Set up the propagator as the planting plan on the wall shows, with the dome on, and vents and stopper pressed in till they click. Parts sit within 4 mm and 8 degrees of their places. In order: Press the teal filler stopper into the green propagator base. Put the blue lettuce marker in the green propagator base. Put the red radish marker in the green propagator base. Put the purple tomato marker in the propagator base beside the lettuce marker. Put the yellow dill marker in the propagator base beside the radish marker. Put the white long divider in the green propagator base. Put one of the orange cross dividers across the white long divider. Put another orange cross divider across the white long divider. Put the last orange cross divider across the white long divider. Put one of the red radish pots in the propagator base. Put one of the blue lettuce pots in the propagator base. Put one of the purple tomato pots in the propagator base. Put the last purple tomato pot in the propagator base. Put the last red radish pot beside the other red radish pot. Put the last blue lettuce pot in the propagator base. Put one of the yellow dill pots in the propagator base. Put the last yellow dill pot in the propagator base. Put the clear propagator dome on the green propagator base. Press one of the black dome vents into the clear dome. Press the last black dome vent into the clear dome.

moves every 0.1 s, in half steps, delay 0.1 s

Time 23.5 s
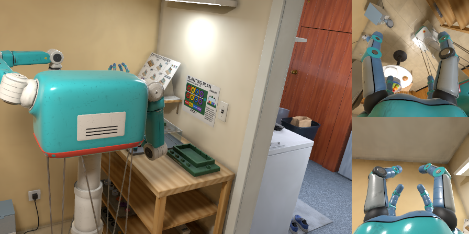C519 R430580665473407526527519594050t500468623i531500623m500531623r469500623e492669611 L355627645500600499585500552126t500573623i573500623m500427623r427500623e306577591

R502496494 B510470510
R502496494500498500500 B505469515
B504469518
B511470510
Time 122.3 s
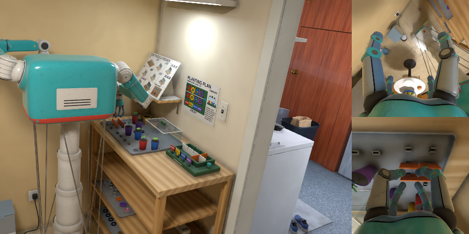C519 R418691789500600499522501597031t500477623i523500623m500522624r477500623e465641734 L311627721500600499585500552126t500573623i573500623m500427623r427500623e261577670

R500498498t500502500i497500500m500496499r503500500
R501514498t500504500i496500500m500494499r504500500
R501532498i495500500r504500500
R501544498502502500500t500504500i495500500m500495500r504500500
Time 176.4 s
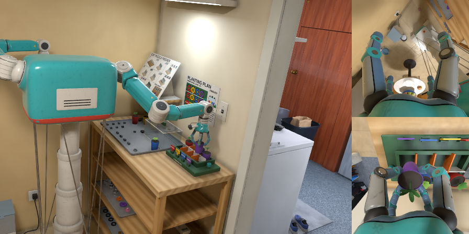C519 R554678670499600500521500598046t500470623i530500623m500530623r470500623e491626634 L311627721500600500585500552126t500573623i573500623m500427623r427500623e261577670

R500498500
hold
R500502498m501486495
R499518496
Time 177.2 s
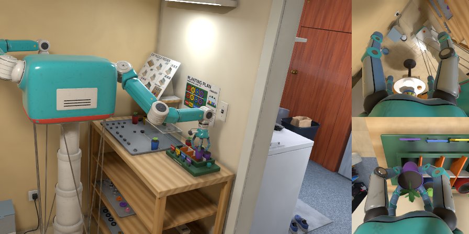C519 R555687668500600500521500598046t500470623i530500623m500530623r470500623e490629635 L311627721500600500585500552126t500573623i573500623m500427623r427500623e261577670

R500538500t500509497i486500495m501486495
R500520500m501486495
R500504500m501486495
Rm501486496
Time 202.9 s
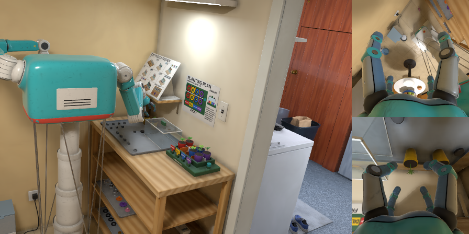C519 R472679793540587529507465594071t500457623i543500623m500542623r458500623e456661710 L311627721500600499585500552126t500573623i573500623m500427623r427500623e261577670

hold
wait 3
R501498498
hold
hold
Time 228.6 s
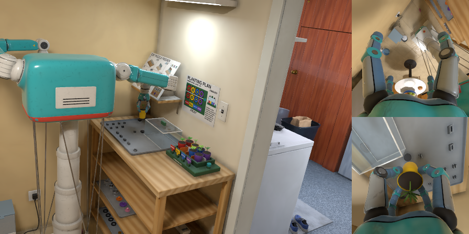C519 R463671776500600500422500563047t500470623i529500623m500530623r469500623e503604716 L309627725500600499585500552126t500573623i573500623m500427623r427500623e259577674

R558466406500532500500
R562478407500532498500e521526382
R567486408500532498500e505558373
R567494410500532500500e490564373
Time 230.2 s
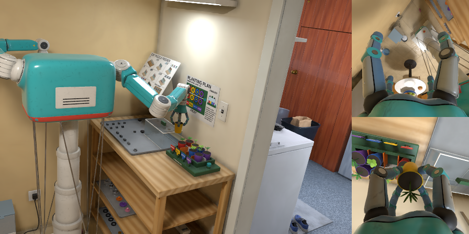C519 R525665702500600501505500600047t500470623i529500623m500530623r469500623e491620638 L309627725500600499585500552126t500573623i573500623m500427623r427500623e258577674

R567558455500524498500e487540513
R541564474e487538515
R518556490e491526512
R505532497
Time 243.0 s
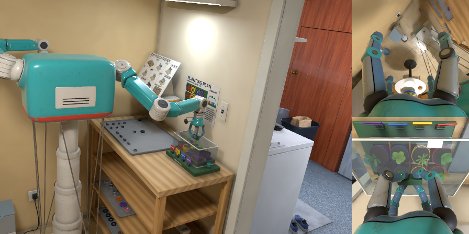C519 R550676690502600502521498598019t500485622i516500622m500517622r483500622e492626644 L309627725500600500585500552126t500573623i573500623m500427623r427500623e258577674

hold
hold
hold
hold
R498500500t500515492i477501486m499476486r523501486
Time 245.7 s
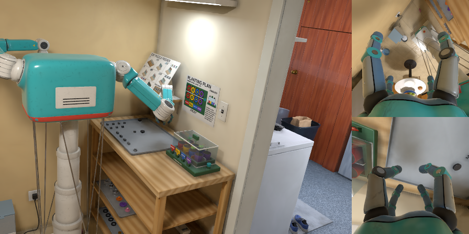C519 R497676740501600501486499599051t500468623i532500623m500533623r468500623e497633665 L309627725500600500585500552126t500573623i573500623m500427623r427500623e258577674

R426520569500486502500
R428522570500484502500
R431526572500484500500
R436530575500484500500
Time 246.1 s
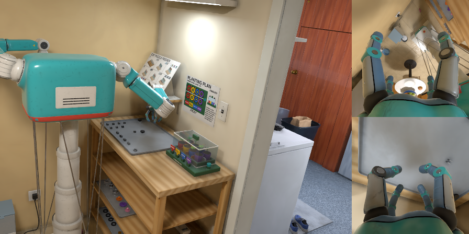C519 R481681756500600501475499597051t500468623i532500623m500533623r468500623e498635682 L309627725500600500585500552126t500573623i573500623m500427623r427500623e258577674

R440532578500484502500
R446538576500486502500
R451544571500488500500
R463544554500492500500
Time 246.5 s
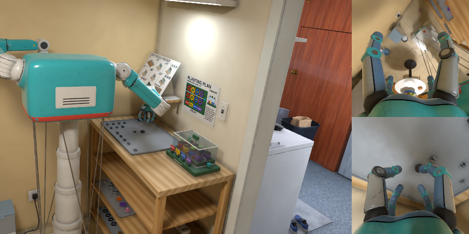C519 R469690772500600500465500594051t500468623i532500623m500533623r468500623e492640700 L309627725500600500585500552126t500573623i573500623m500427623r427500623e258577674

R477540534
R491524514
R499506502
hold
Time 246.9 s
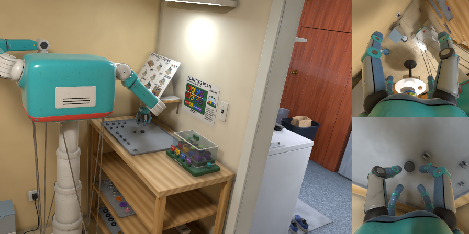C519 R465697779500600500463500593051t500468623i532500623m500533623r468500623e486643709 L309627725500600499585500552126t500573623i573500623m500427623r427500623e258577674

hold
R501516498t500503500i496500500m500497500r503500500
R503536497t500504500m500496500r504500500
R503546497i496500500m500496500
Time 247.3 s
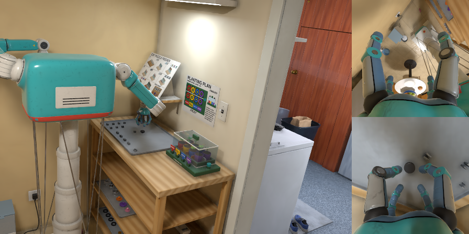C519 R465700779500600500463500593049t500469623i531500623m500532623r469500623e485643709 L309627725500600499585500552126t500573623i573500623m500427623r427500623e258577674

R501546498t500504500i496500500m500496500r504500500
R500540498t500504500i496500500m500496500r504500500
R500532498i496500500m500496500
R502516500t500504500i496500500m500496500r504500500
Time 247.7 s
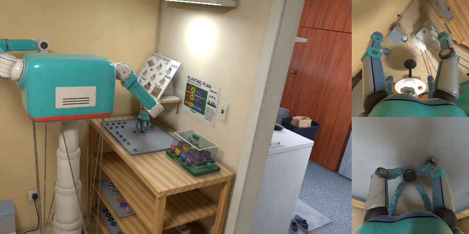C519 R465710779500600500463500593039t500474623i526500623m500527623r473500623e482646708 L309627725500600499585500552126t500573623i573500623m500427623r427500623e258577674

Rt500504500i496500500m500496500r504500500
Ri496500500m500496500
R500498498t500504500i496500500m500496500r504500500
Rt500504500i496500500m500496500r504500500
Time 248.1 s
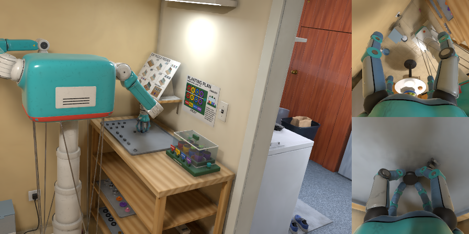C519 R465711779500600500463500593031t500478623i522500623m500523623r477500623e482647708 L309627725500600499585500552126t500573623i573500623m500427623r427500623e258577674

Rt500502500i496500500m500498500
R501494498t500502499i496500498m500496498r504500498
R504474491t500507497i489500495m500488495r511500495
R507452478t500512494i482500491m500481491r518500491
R516438453500506500500t500513494i481500491m500481491r518500491
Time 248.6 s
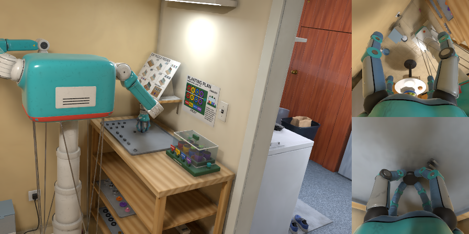C519 R465709778500600500463500593028t500480623i520500623m500521623r479500623e483646708 L309627725500600499585500552126t500573623i573500623m500427623r427500623e258577674

R527434430500514500500i482500491
R539438421500518500500e537482421
R549446423500518500500
R559452428500518500500
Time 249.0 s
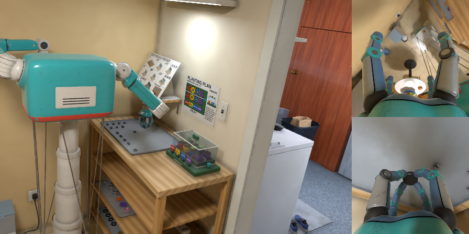C519 R469697767500600501469500595026t500481622i519500622m500520622r480500622e491642694 L309627725500600499585500552126t500573623i573500623m500427623r427500623e258577674

R571456434500518500500
R578460438498518500500
R580462440498516500500
R583464441500516500500
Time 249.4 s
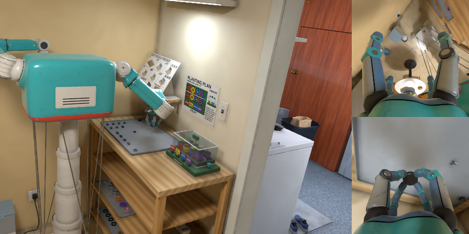C519 R485687751500600501484499599026t500481622i519500622m500520622r480500622e497635678 L309627725500600499585500552126t500573623i573500623m500427623r427500623e258577674

R583466441500518500500
R580468438500518498500
R579468436500516498500e501474442
R579470434500518500500
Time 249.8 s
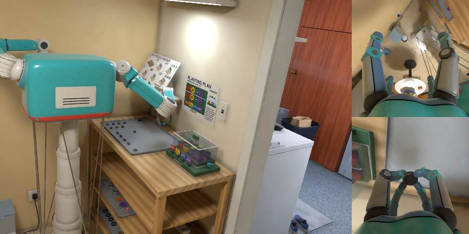C519 R503680738500600501496499600026t500481622i519500622m500520622r480500622e500627664 L309627725500600499585500552126t500573623i573500623m500427623r427500623e258577674

R577470433500518500500
R577472433500516498500
R578476432498516499500e489488463
R578480432498518500500e483506473
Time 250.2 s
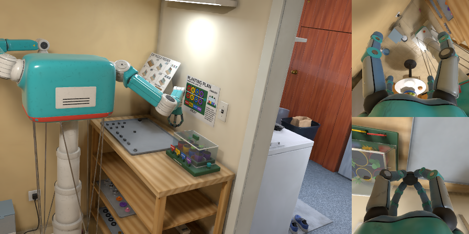C519 R520673723500600501509499600026t500481622i519500622m500520622r480500622e499621652 L309627725500600499585500552126t500573623i573500623m500427623r427500623e258577674

R575488435500516500500
R561502446500510500500
R545512463e495506495
R522510480e494514501
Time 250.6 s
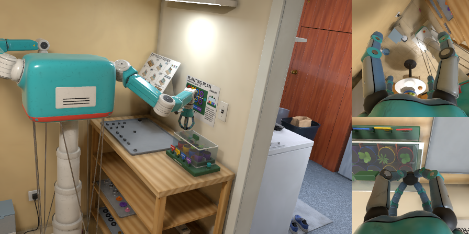C519 R535672710500600501520499598026t500481622i519500622m500520622r480500622e497621647 L309627725500600499585500552126t500573623i573500623m500427623r427500623e258577674

hold
hold
hold
hold
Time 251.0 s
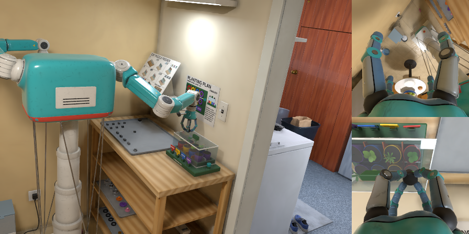C519 R538673707500600500520500598026t500481622i519500622m500520622r480500622e496623647 L309627725500600499585500552126t500573623i573500623m500427623r427500623e258577674

R501502498502500500500
R503504495504500499500
R501506496
R500508498
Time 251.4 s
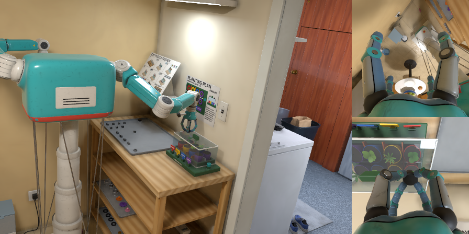C519 R539674707500600502520498598026t500481622i519500622m500520622r480500622e495623647 L309627725500600499585500552126t500573623i573500623m500427623r427500623e258577674

R500510500
R500510500
R500510500
R500510498
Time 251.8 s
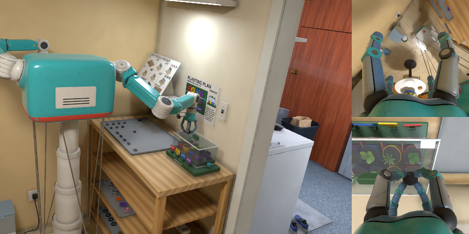C519 R539676707500600502520498598026t500481622i519500622m500520622r480500622e495624647 L309627725500600499585500552126t500573623i573500623m500427623r427500623e258577674

R500510500
R500510500
R498512500
R498512500500500502500
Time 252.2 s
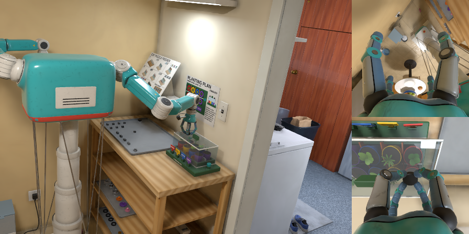C519 R539678707501600502520498598026t500481622i519500622m500520622r480500622e495625647 L309627725500600500585500552126t500573623i573500623m500427623r427500623e258577674

R502500500500500500500
R500500500500500500500
R500500500
hold
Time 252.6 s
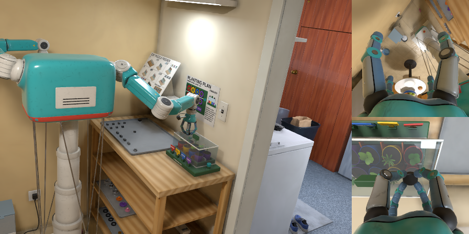C519 R539678707501600502520498598026t500481622i519500622m500520622r480500622e495625647 L309627725500600499585500552126t500573623i573500623m500427623r427500623e258577674

hold
hold
R498502500502500501500t500509496i487500494m500486494r513500495
Rt500503498i495500498m500495498r505500498
Rt500499500i501500500m500501500r499500500
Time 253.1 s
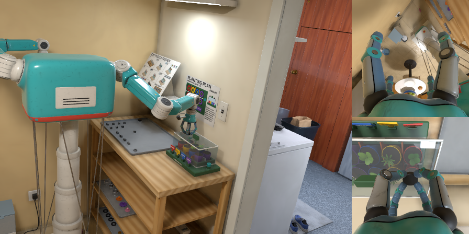C519 R539678707500600503520497598026t500481622i519500622m500520622r479500622e494625647 L309627725500600500585500552126t500573623i573500623m500427623r427500623e258577674

Rt500498500i502500500m500502500r498500500
R498500500t500497500i503500500m500503500r497500500
R498494500t500496500i504500500m500504500r496500500
R500474500t500489500i511500500m500510500r490500500
R497452505500498500500t500490501i510500501r490500501
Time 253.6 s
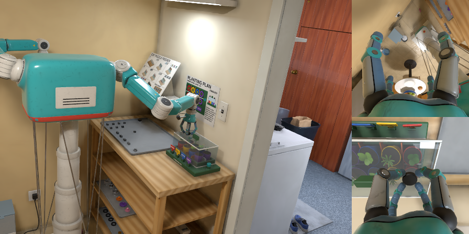C519 R538677707500600503520497598035t500476622i523500622m500524623r475500622e494625646 L309627725500600499585500552126t500573623i573500623m500427623r427500623e258577674

R473456527500494498500t500493501r494500501
R447476554499486494500
R432496569498478490500
R427508575498470484500
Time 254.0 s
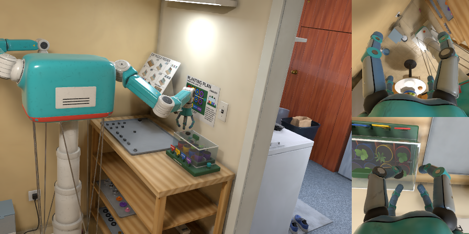C519 R531670715503600502513497599051t500468623i531500623m500532623r467500623e496623647 L309627725500600500585500552126t500573623i573500623m500427623r427500623e258577674

R425514573500466482500
R424516571500466482500
R424516569502466483500
R424514569502466483500
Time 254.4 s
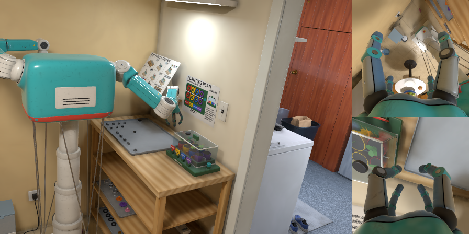C519 R514673730516599504488498599051t500468623i532500623m500532623r468500623e498626654 L309627725500600500585500552126t500573623i573500623m500427623r427500623e258577674

R424514569504466483500e502524553
R424512569505466485500
R424510571507464484500
R427510575508464484500
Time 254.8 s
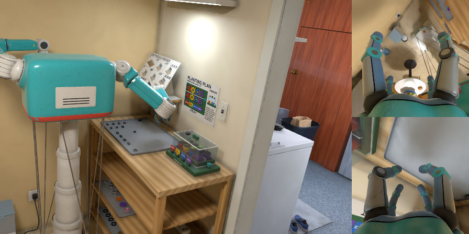C519 R498677746527596512462499593051t500468623i532500623m500532623r468500623e499630666 L309627725500600500585500552126t500573623i573500623m500427623r427500623e258577674

R432508576508466484500
R434504577509466486500
R437502581511466485500
R442500584511466487500
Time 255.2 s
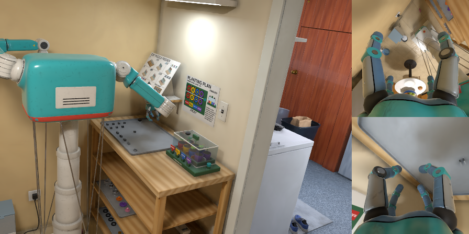C519 R483678763534590526439500580051t500468623i532500623m500532623r468500623e499634682 L309627725500600500585500552126t500573623i573500623m500427623r427500623e258577674

R445500587508466492500
R446502591505464495500
R446506595503462497500
R449510596502462500500
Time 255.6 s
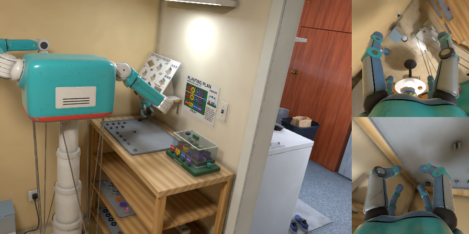C519 R472679781532586538423500564051t500468623i532500623m500532623r468500623e495635699 L309627725500600500585500552126t500573623i573500623m500427623r427500623e258577674

R451516596500462502500
R451522596500462502500
R452530594500462502500
R456538591500464502500e451514561
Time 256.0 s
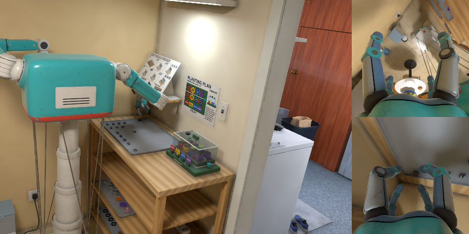C519 R460683805519586547407500536051t500468623i532500623m500532623r468500623e489635715 L309627725500600500585500552126t500573623i573500623m500427623r427500623e258577674

R463550587500466500500e444518557
R469558579500472500500
R482556562500484500500
R493546539500494502500
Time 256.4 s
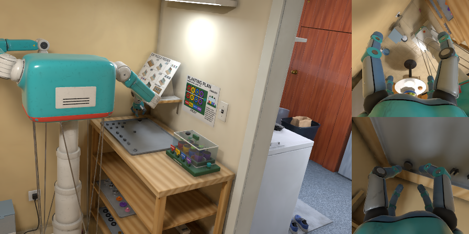C519 R452694824508586550401500515051t500468623i532500623m500532623r468500623e477638729 L309627725500600500585500552126t500573623i573500623m500427623r427500623e258577674

R498526517
hold
R501500498
hold
